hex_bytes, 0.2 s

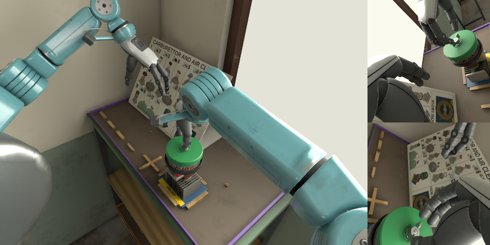R 18 401 423, 1 100 0, -13 0 99, 28, tips 15 25 124, 24 68 125, 6 68 125. L -96 354 580, 0 100 1, -94 0 35, 96, tips 15 12 123, 24 -106 124, 6 -106 125. Base. Camera 620, 2 64 77, 100 -4 0

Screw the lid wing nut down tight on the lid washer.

7FC7FD8008077F62E6B61800800800800800800800800800800800800800800800001800800800800800800800800800800800800
